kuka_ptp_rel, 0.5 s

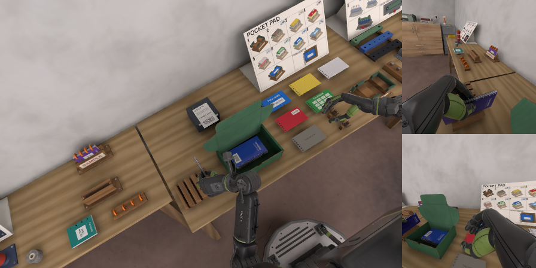R joints 2 78 -8 124 87 -23 39, 447 -224 202, 18 74 -65, 97 0 26, 25, tips 15 27 125, 21 67 125, 4 67 125, -12 68 122, -28 69 109. L joints 24 19 -23 117 -23 -107 111, 525 276 124, 67 -3 -75, -5 -100 0, 2, tips 16 -37 124, 21 -54 126, 4 -54 125, -13 -54 121, -28 -52 109. Torso joints 420. Base. Camera 187 324 1070, 46 -12 -88, -49 -86 -15

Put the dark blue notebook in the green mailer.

R: PTP_REL {A1 0.01, A2 -0.17, A3 -0.14, A4 -0.18, A5 0.16, A6 0.01, A7 -0.37}
L: PTP_REL {A1 -10.81, A2 19.78, A3 2.74, A4 12.61, A5 11.55, A6 23.21, A7 -7.63}
L: GRIP(0.0)
L: SET_thumb({thumb_x -1.1, thumb_y 1.6, thumb_z 1.2})
L: SET_index({index_x -0.8, index_y 1.7, index_z -1.4})
SET_torso({t1 1.0})
